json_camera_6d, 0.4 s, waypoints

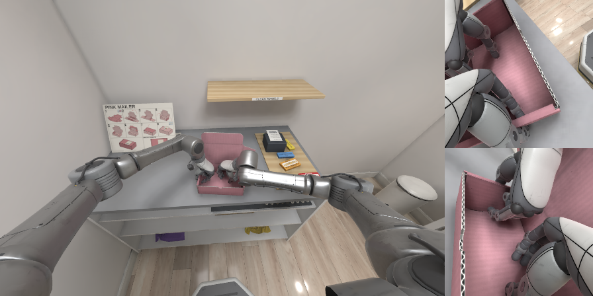R 17 166 800, 0 75 66, -75 -44 49, 34, tips 14 25 134, 25 74 135, 7 75 135, -11 43 70. L -113 173 783, -42 71 56, -90 -24 -36, 1, tips 17 -37 132, 19 -60 133, 7 -49 68, -11 -48 61. Base. Head -7 42. Camera 681, 0 -74 -68
{"right": {"position": [0.017, 0.166, 0.800], "rotation": [-0.658, 0.501, -0.562, -0.753, -0.436, 0.493], "gripper": 0.034, "thumb": [0.014, 0.025, 0.134], "index": [0.025, 0.074, 0.135], "middle": [0.007, 0.075, 0.135], "ring": [-0.011, 0.043, 0.070]}, "left": {"position": [-0.113, 0.173, 0.783], "rotation": [0.122, 0.658, -0.743, -0.899, -0.244, -0.364], "gripper": 0.001, "thumb": [0.017, -0.037, 0.132], "index": [0.019, -0.060, 0.133], "middle": [0.007, -0.049, 0.068], "ring": [-0.011, -0.048, 0.061]}, "base": [0.000, 0.000, 0.000], "head": [-0.120, 0.739]}

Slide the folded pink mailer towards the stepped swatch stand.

{"right": {"position": [0.029, 0.139, 0.835], "rotation": [-0.664, 0.502, -0.555, -0.748, -0.445, 0.492], "gripper": 0.024, "thumb": [0.015, 0.032, 0.133], "index": [0.025, 0.072, 0.135], "middle": [0.007, 0.073, 0.135], "ring": [-0.011, 0.043, 0.067]}, "left": {"position": [-0.103, 0.144, 0.814], "rotation": [0.145, 0.669, -0.729, -0.886, -0.240, -0.397], "gripper": 0.000, "thumb": [0.019, -0.059, 0.124], "index": [0.022, -0.037, 0.122], "middle": [0.007, -0.048, 0.070], "ring": [-0.011, -0.047, 0.060]}, "base": [0.000, 0.000, 0.001], "head": [-0.117, 0.740]}
